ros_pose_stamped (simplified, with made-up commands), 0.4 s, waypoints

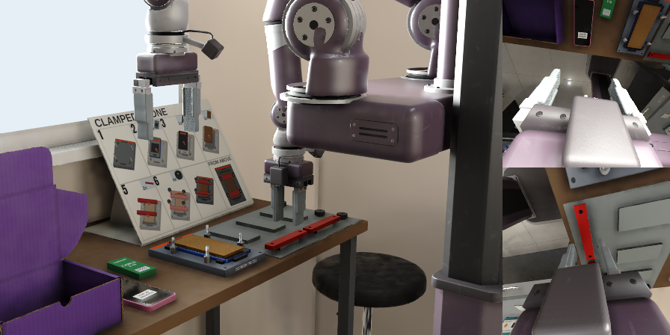R 336 -97 64, 0 0 -100, 100 5 0, 40. L 310 270 303, 0 0 -100, 0 -100 0, 94. Base. Camera -544 1087 497, 62 -75 -22, -77 -64 0
right_pose: {position: {x: 0.3361, y: -0.0971, z: 0.0639}, orientation: {x: -0.689, y: -0.725, z: 0.002, w: 0.001}}
right_gripper: {position: 0.0402}
left_pose: {position: {x: 0.3104, y: 0.2700, z: 0.3033}, orientation: {x: 1.000, y: 0.000, z: -0.001, w: 0.000}}
left_gripper: {position: 0.0940}
base: {forward: 0.0000, left: 0.0000, turn_left: 0.000}

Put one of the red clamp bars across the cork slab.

right_pose: {position: {x: 0.3355, y: -0.0948, z: 0.0245}, orientation: {x: -0.690, y: -0.724, z: 0.002, w: 0.001}}
left_pose: {position: {x: 0.3105, y: 0.2699, z: 0.3031}, orientation: {x: 1.000, y: 0.000, z: -0.001, w: 0.000}}
base: {forward: 0.0001, left: 0.0000, turn_left: 0.000}
